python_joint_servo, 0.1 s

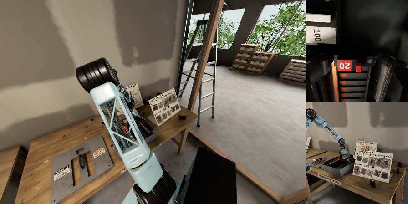R joints 11 35 -32 113 24 38 54, 537 -375 86, -3 -6 -100, -35 -93 7, 90, tips 0 -56 175, 30 116 165, 0 57 178, -30 115 165. Torso joints 526. Base. Camera -13 128 836, 44 -70 -56, -84 -53 0
arm.servo_j([0.192, 0.617, -0.561, 1.968, 0.411, 0.656, 0.936])
arm.gripper.move(0.090)
arm.move_thumb(0.000, -0.056, 0.175)
arm.move_index(0.030, 0.116, 0.165)
arm.move_middle(0.000, 0.057, 0.178)
arm.move_ring(-0.030, 0.115, 0.165)
torso.move(0.526)
base.move(0.000, 0.000, 0.000)

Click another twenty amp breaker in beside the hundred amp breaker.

arm.servo_j([0.191, 0.619, -0.559, 1.966, 0.413, 0.658, 0.938])
arm.gripper.move(0.082)
arm.move_thumb(0.000, -0.054, 0.175)
arm.move_index(0.030, 0.121, 0.160)
arm.move_middle(0.000, 0.050, 0.178)
arm.move_ring(-0.030, 0.121, 0.160)
base.move(0.000, 0.000, 0.001)
